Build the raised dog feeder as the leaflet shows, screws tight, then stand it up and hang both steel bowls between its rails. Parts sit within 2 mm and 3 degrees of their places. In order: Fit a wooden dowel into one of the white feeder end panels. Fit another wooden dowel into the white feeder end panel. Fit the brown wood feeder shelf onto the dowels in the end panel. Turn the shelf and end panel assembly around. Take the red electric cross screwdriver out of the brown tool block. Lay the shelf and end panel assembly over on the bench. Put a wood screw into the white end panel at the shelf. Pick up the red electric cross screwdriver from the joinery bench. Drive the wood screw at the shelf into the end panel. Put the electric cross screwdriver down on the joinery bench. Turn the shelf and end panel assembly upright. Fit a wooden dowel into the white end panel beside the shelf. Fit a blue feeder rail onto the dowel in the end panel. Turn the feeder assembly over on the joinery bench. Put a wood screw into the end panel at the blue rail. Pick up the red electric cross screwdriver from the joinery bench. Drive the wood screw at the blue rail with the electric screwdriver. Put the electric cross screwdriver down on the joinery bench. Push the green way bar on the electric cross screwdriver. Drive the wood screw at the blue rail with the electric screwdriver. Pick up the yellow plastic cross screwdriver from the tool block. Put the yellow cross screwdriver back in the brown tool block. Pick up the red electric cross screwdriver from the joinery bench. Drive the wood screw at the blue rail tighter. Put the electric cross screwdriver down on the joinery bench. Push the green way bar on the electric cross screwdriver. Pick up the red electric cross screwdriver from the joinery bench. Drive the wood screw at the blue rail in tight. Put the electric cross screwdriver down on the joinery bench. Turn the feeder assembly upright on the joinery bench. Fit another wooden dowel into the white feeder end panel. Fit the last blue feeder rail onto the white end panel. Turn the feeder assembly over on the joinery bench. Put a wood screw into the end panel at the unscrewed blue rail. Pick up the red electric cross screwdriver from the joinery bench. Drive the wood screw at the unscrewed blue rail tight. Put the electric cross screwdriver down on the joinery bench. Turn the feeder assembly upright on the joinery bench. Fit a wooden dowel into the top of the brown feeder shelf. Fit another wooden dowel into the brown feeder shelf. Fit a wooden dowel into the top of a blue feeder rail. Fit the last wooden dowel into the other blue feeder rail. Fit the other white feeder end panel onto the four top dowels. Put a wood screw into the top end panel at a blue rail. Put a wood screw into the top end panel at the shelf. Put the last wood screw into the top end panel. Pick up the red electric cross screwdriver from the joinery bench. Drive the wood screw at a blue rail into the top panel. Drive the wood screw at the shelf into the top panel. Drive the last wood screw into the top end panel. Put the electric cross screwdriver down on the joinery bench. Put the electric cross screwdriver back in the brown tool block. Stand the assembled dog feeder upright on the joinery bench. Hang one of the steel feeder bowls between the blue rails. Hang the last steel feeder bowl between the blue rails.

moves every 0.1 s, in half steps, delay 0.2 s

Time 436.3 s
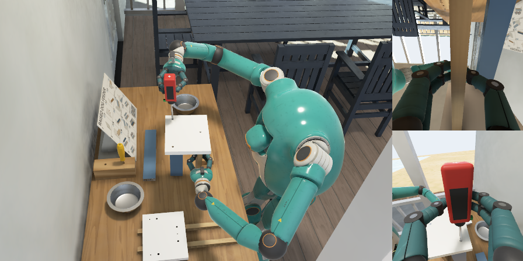C543 R481690516494518402400503507035t500476644i512528647m488528647e531714621 L511763496493502600400497493011t500514645i512486646m488486646e567747387

R494518499t500535483i500465484m500466486
R494522499
R496524501
Rt500537480i500467486m500467487
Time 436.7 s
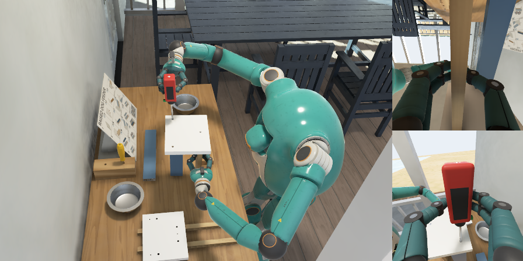C543 R481690515494518402400503506035t500476644i512528648m488528647e530714621 L511763496493502600400497493011t500515645i512486646m488487646e567747387

hold
hold
hold
hold
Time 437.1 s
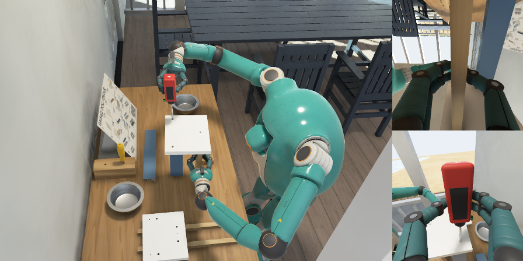C543 R481690516493517402400503508035t500476644i512528647m488528646e531714622 L511763495493502600400497493011t500515645i512486646m488487646e567747387

R497522500
hold
R496520498
R496518498
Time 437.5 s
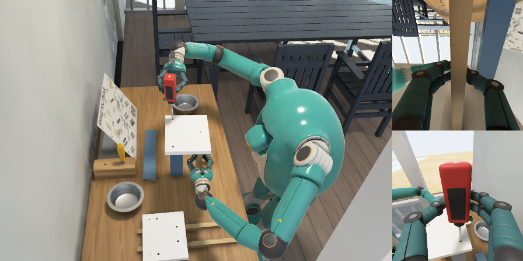C543 R481690516491517402401503509035t500474645i512526646m488526645e531714622 L511763496493502600400497493011t500515645i512486646m488487646e567747387

R497514500
R497502500
R497490500e496486495
R497474500
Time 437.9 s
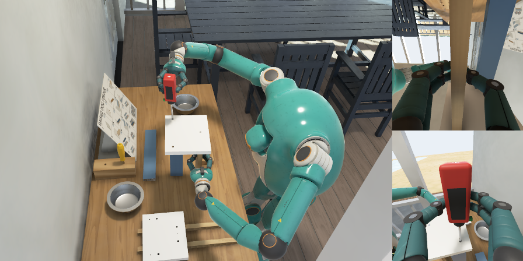C543 R481690515491518402401503509035t500474645i512526646m488526645e531714622 L511763496493502600400497493011t500515645i512486646m488487646e567747387

R498462501
R500466500
R500476500
R499488498
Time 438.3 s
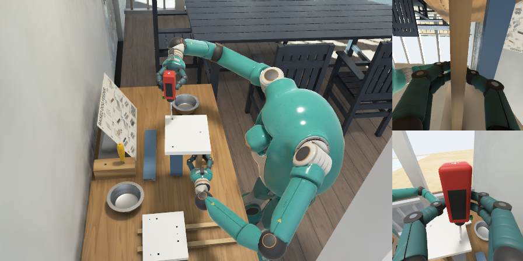C543 R480686515493519402400503508035t500475645i512526646m488527646e530710621 L511763496493502600400497493011t500514645i512486646m488487646e567747386

R497496500
hold
R498500501
hold
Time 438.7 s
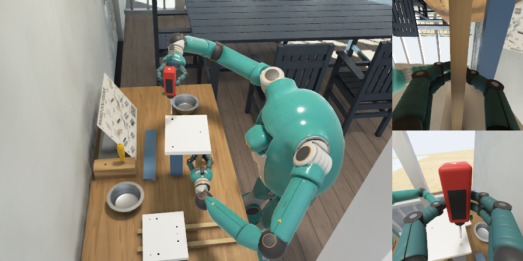C543 R480682515493519402400503508035t500475645i512526646m488527646e530708620 L511763496493503600400497493011t500514645i512486646m488487646e567747387

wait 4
R497502500
hold
hold
R500502500
hold
hold
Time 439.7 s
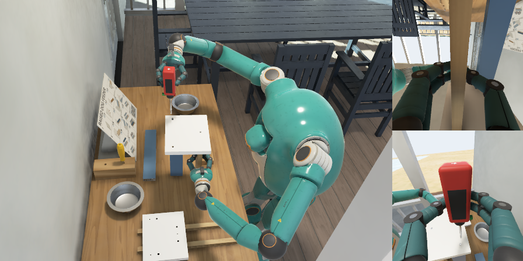C543 R480682515493519402400503508035t500475645i512526646m488527646e530709620 L511763496493502600400497493011t500514645i512486646m488486646e567747387

R500504503
R502508506498500501500
R506514508
R509516508497500502500
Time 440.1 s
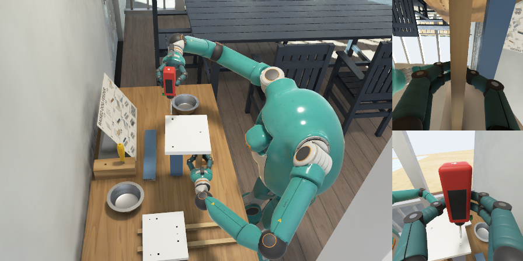C543 R480683515493519402400503508035t500475645i512526646m488527646e530709620 L511763496493502600400497493011t500514645i512486646m488486646e567747387

R507514510
R505508506
hold
hold
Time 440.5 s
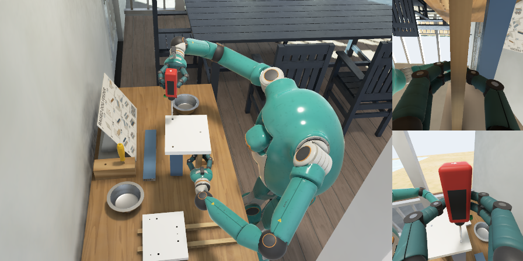C543 R482686517492517402400502508035t500475645i512526646m488527646e532712623 L511763496493502600400497493011t500514645i512486646m488486646e567747387

hold
hold
hold
hold
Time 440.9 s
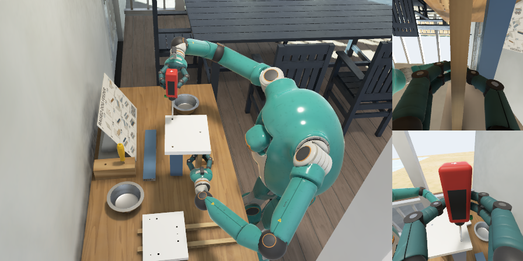C543 R482686518492517402400502508035t500475645i512526646m488527646e532712623 L510763496493502600400497493011t500515645i512486646m488487646e567747387

hold
hold
hold
R500498500
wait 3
R500502503
R500504503500500503500
R500506503
R500508503
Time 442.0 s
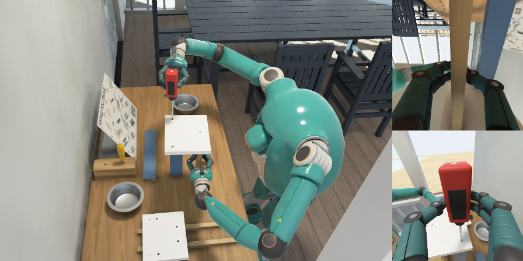C543 R482686518492517402400502508035t500475645i512526646m488527646e532712623 L510763496493502600400497493011t500515645i512486646m488487646e567747387

R501508502 Lt500465479i500533480
R502506499
R500504497
R500506497
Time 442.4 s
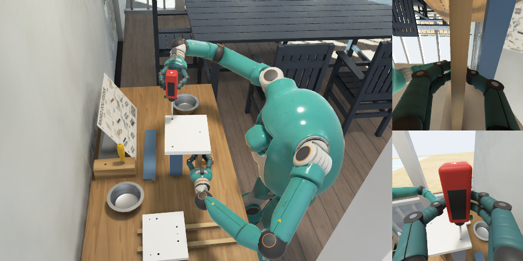C543 R482688518492517402400501508035t500475645i512526646m488527646e533713624 L510763496493502600400497493011t500515645i512486646m488487646e567747387

R500508497
R500510497
R500512500
R501514502
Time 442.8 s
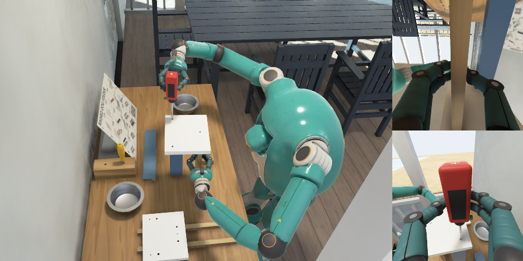C543 R482690518492516402400501508035t500475645i512526646m488527646e533714624 L510763496493502600400497493011t500515645i512486646m488487646e567747387

R498514501
R497516500
hold
hold
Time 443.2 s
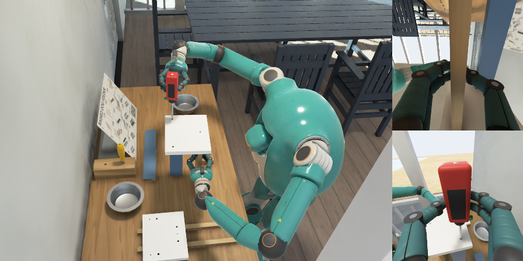C543 R482690518491516402400500509035t500474645i512526646m488527646e533714624 L510763496493502600400497493011t500515645i512486646m488487646e567747387

R499516498
R499520498
R499524498t500539480i500470489
R500526497
